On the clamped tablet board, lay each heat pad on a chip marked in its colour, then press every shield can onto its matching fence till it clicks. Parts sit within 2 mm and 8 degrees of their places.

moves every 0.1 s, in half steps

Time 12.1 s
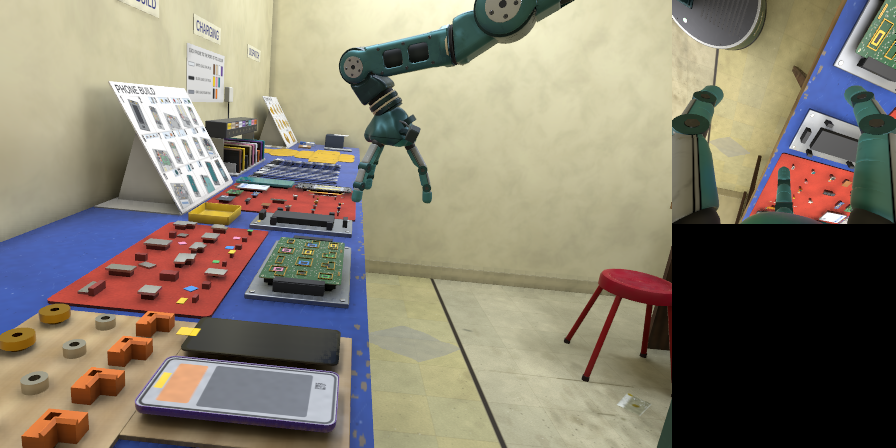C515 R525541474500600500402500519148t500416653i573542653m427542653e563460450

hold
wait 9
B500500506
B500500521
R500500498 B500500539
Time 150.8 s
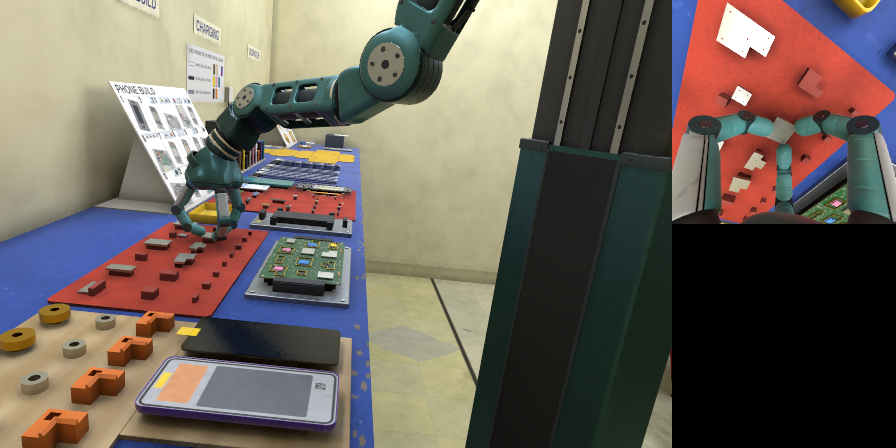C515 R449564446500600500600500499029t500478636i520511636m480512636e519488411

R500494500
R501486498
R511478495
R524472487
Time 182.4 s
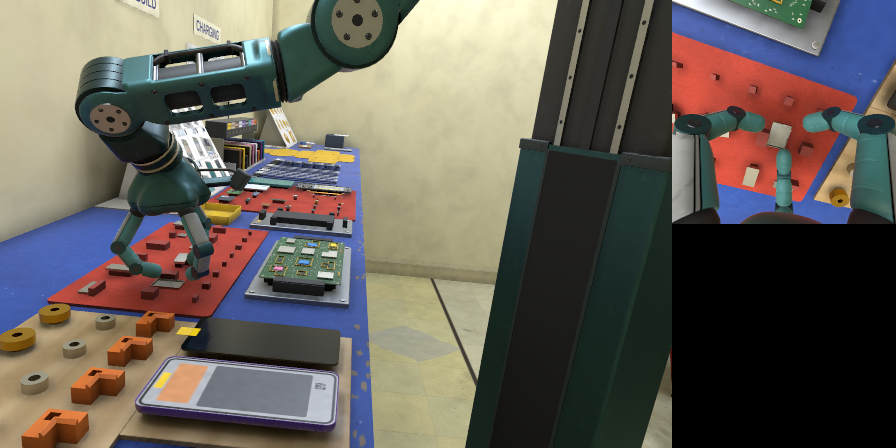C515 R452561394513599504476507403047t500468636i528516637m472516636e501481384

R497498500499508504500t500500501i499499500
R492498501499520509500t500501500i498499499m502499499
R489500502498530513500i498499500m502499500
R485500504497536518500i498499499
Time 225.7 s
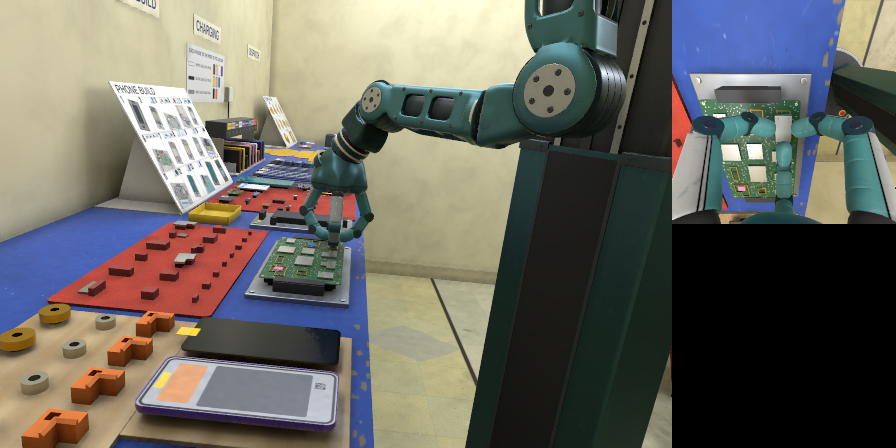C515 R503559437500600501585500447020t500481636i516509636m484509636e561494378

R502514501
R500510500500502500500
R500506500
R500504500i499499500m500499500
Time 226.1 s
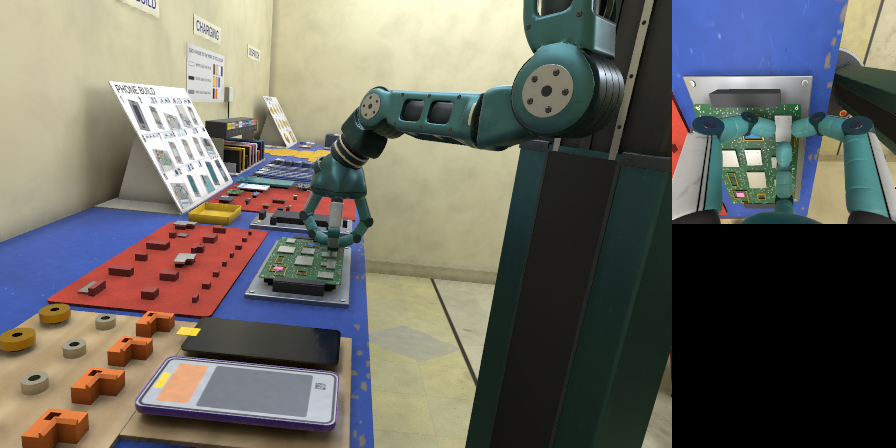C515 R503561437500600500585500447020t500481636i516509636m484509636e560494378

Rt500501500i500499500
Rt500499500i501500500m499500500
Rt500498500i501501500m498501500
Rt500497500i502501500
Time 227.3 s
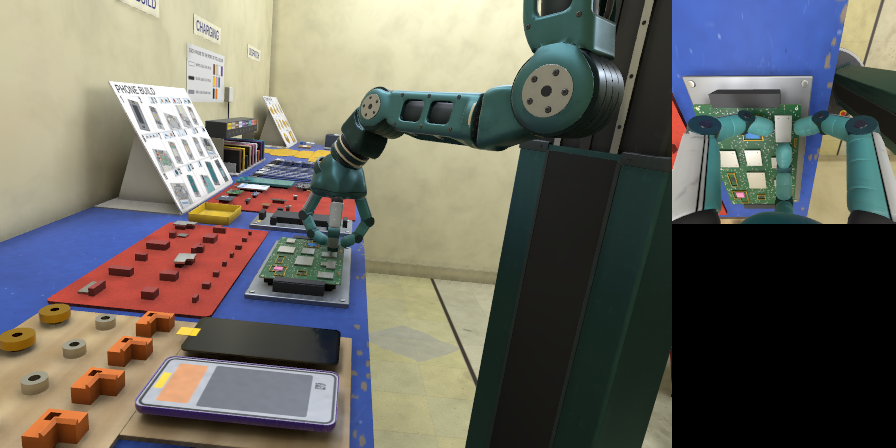C515 R503561437500600500585500447026t500478636i519511637m482511636e560494378

R501490498
R500494500t500503500i497499500m502499500
R499498502t500505500i496497500m504498500
R499500504t500505500
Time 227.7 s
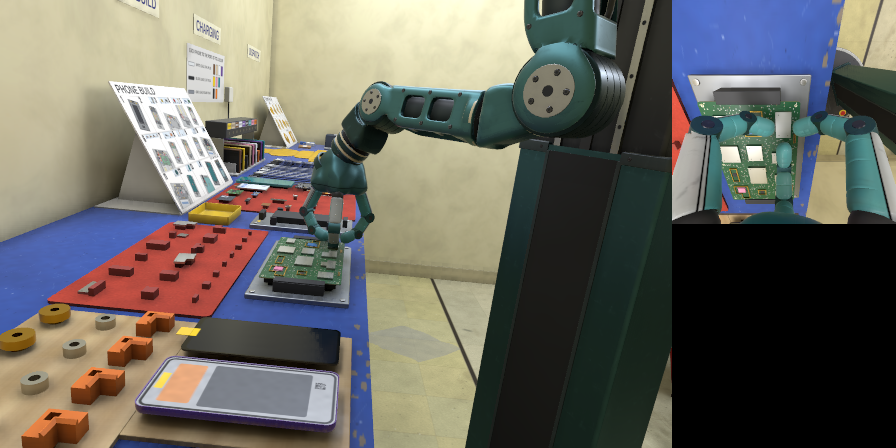C515 R503559437500600500585500447023t500480636i517510637m483510636e561494378

Rt500504500i495497500m504498500
R499500504t500504500i495497500m504498500
R499500504t500504500m504498500
R499502504t500504500i495497500m504497500
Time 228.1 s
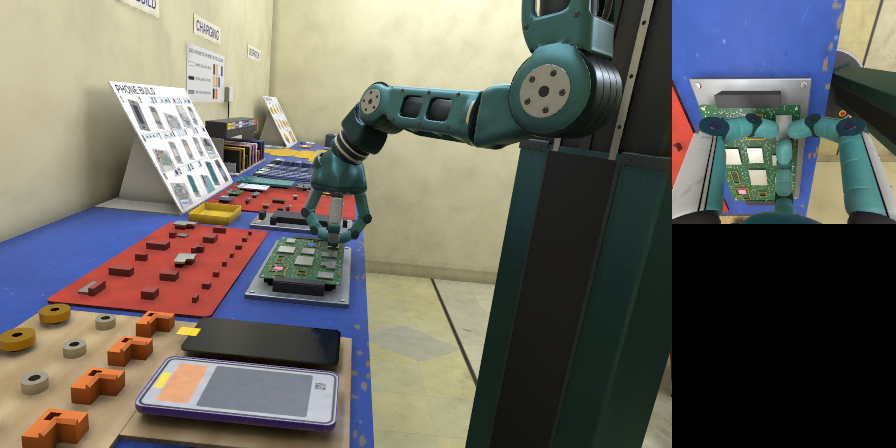C515 R503559438500600501585500447013t500485636i512507637m487508637e560494379

R500504503t500504500i495497500m504497500
R500506500t500504500i495497500m504497500
R500508500t500504500i495497500m504497500
R500512500t500505500m505497500
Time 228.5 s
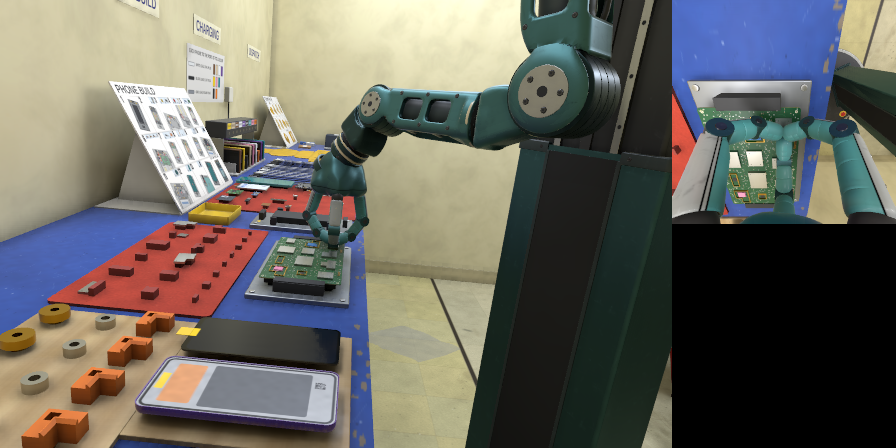C515 R503560439500600501585500447001t500490636i506504637m492505636e560494379

R500516500t500505500
R501522498t500501499i498499499m502499499
Rt500503497i494497496m506497496
R501520498t500505496i491495494m508495494
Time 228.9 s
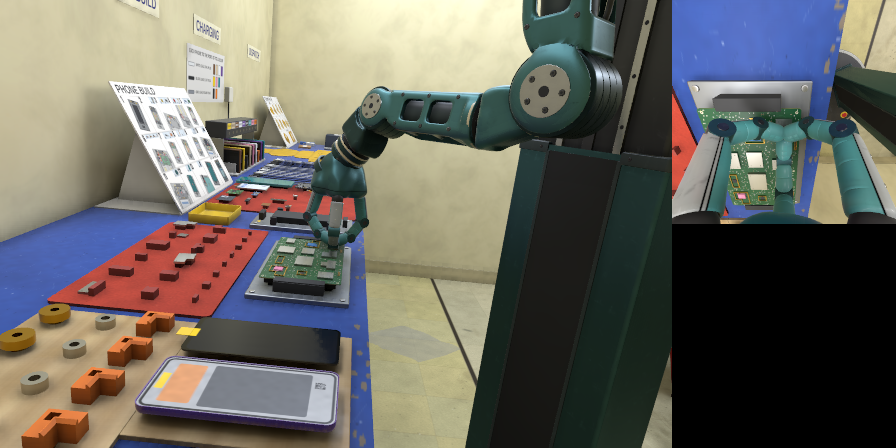C515 R503561439499600501585501447000t500492635i506503635m493504635e559494379

Rt500507497i490494494m509495495
Rt500506497
R501516498
R501506498
R501496498
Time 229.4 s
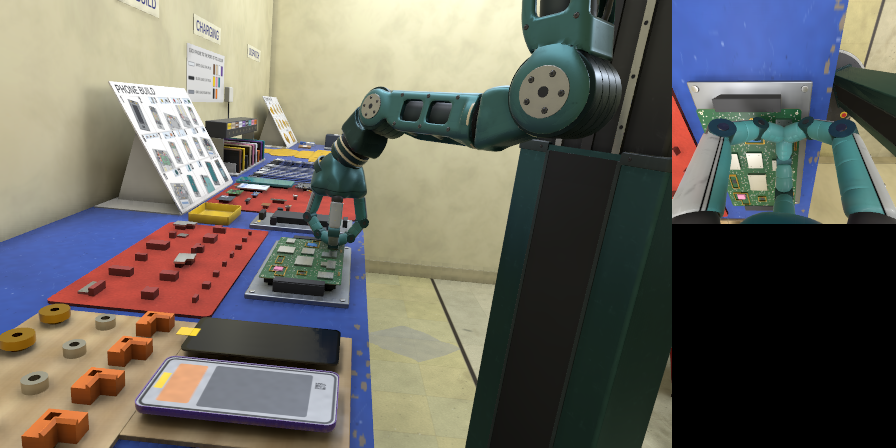C515 R503561439500600501585501447000t500493636i505503636m493504635e560494379

R501490498
R497484500
R482482502500496500500t500502497i495497495m504498496
R461482504500494500500t500494499i504502499m496502499
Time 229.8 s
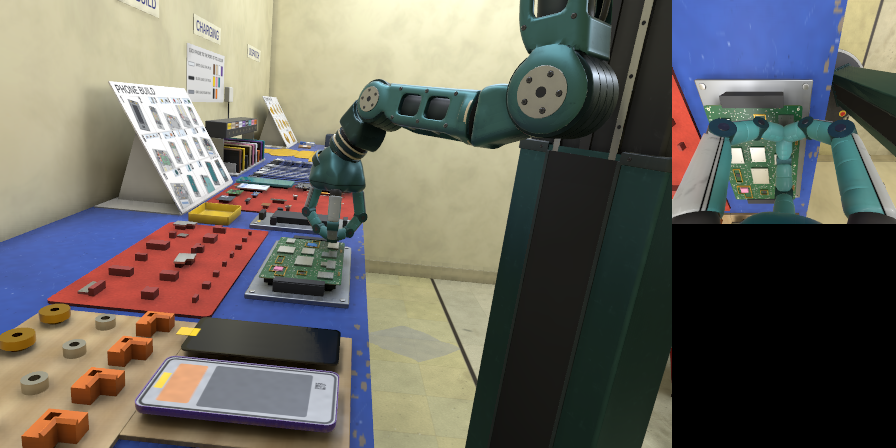C515 R501558439500600500585500448000t500492636i505503636m493504636e559494380

R430486512500490500500t500489501i510506500m491505500
R405492517497488500500i510506501m491505501
R396496520497486500500t500494501
R395498517500486500500
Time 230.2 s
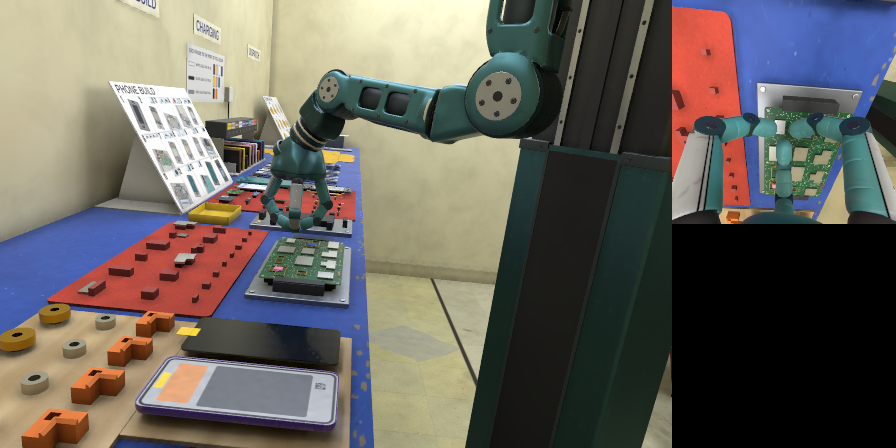C515 R482556442500600500589500455018t500482637i515509636m485509636e549496392

R396498515500486500500
R398498516499484502500
R398500517500484503500
R397500518502486501500
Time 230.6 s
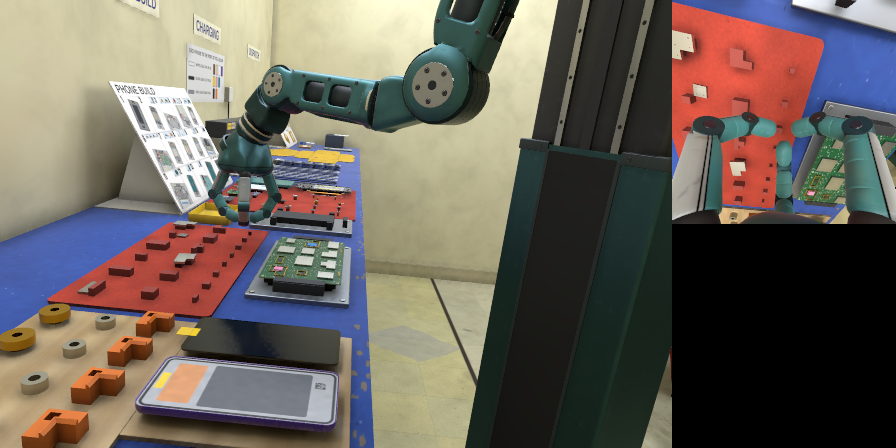C515 R460556446501600500594499466020t500481637i516509637m484509636e531493404

R398502516499486502500
R404508516499486502500
R425518513502490501500
R445524508500492503500
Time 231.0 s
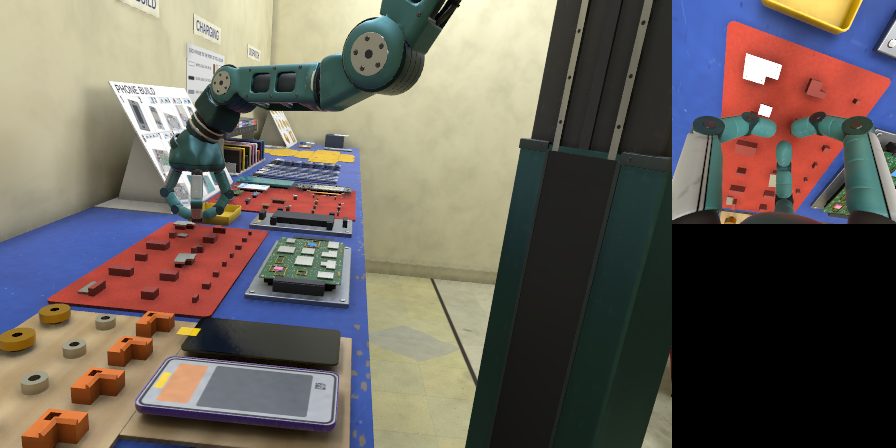C515 R439558449501600500597499475021t500481637i516509637m484509636e512485413

R468522504
R483512503
R494506501502500501500
R500502500
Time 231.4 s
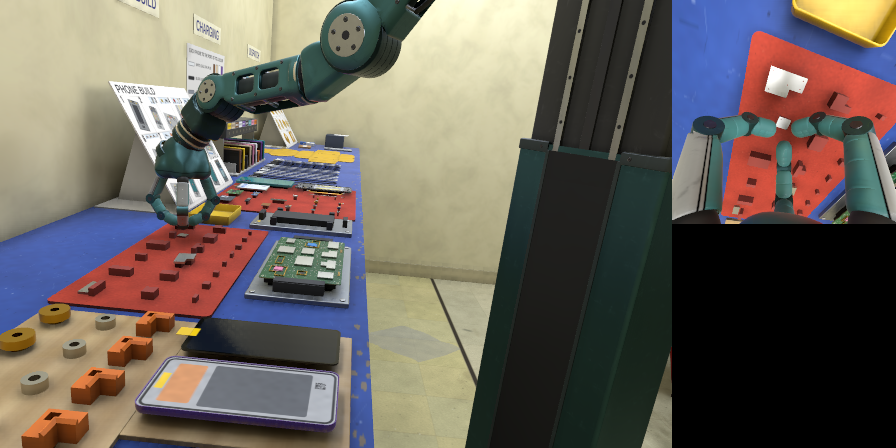C515 R434561450500600500597500477021t500481637i516509637m484509636e505480416

hold
hold
R502514501
R502524501
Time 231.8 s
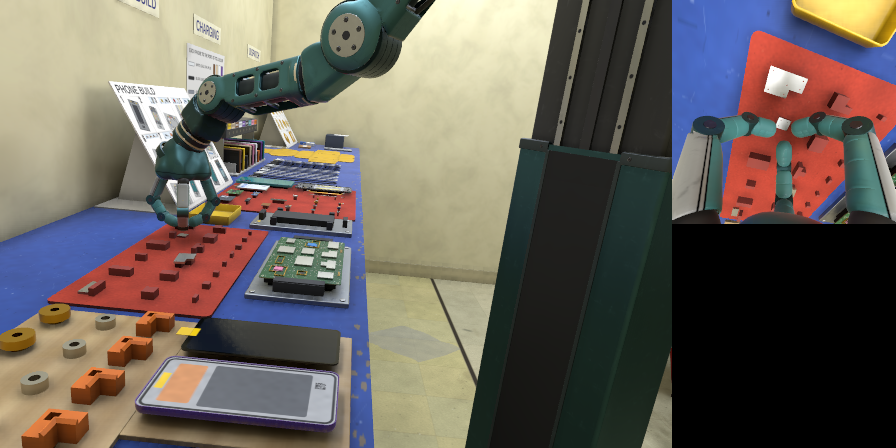C515 R435563450500600500597500477021t500481637i516509637m484509636e505480416

R499520502
R499512502
R500508500
hold
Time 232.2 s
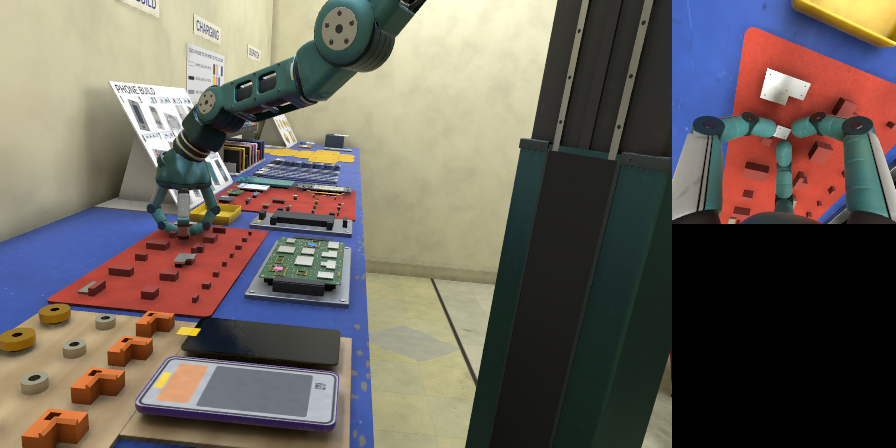C515 R435566450500600500597500477021t500481637i516509637m484509636e503478417

hold
Rt500504500i497498500m502499500
Rt500506500i495497500m504498500
hold
